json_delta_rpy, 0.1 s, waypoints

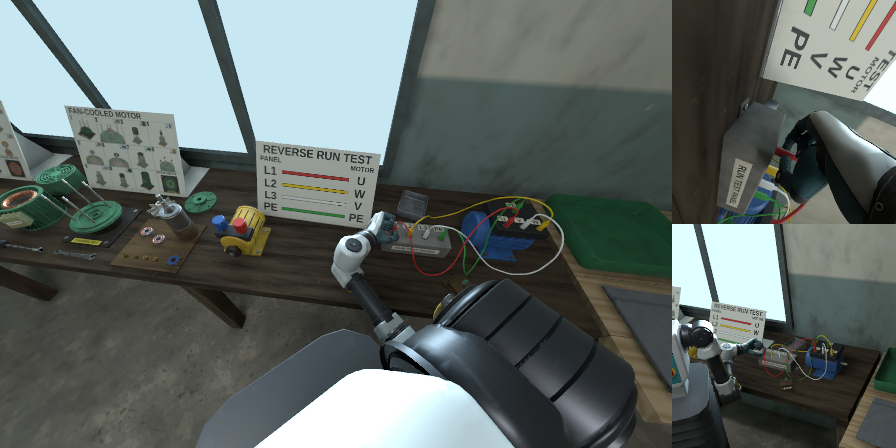R 327 -454 878, -38 -87 -32, 91 -42 4, 0, tips 15 37 105, 18 57 108, 7 45 63, -10 43 56, -22 42 51. Base. Head -33 49. Camera 72 -44 1443, 52 -35 -77, -54 -84 2

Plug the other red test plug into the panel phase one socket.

{"arm": {"position": {"x": -4.9, "y": 1.9, "z": -15.4}, "rotation": {"roll": 0.7, "pitch": 0.9, "yaw": -0.1}, "thumb": {"thumb_x": 6.4, "thumb_y": 20.1, "thumb_z": -13.2}, "index": {"index_x": 5.2, "index_y": -20.5, "index_z": -14.6}, "middle": {"middle_x": 0.0, "middle_y": -0.7, "middle_z": 0.1}, "ring": {"ring_x": -0.1, "ring_y": 0.3, "ring_z": -0.2}, "little": {"little_x": 0.6, "little_y": -0.4, "little_z": 0.1}}, "base": {"forward": -0.1, "left": 0.2, "turn_left": 0.0}, "head": {"pan": 0.2, "tilt": 0.0}}
